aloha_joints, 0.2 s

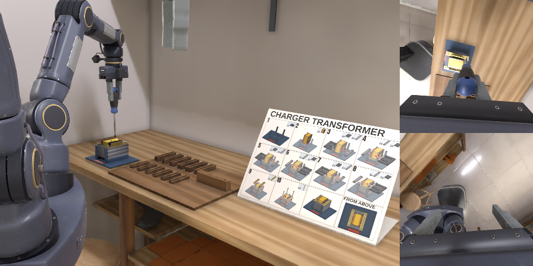R joints -92 14 -98 69 -6 111 -9, 346 -279 481, 0 0 -100, 0 -100 0, 110. L joints 42 18 -30 68 3 78 66, 250 660 244, 1 -2 -100, 71 71 0, 31. Torso joints 526. Base. Camera 260 -889 493, 20 95 -25, 98 -20 3
[0.726, 0.317, -0.531, 1.180, 0.055, 1.368, 1.144, 0.29, -1.607, 0.246, -1.715, 1.199, -0.111, 1.939, -0.150, 1.00, 0.526, 0.000, 0.000, 0.000]

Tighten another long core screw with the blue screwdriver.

[0.670, 0.323, -0.615, 1.185, 0.092, 1.361, 1.626, 0.20, -1.607, 0.246, -1.715, 1.199, -0.111, 1.939, -0.150, 1.00, 0.526, 0.000, 0.000, 0.000]
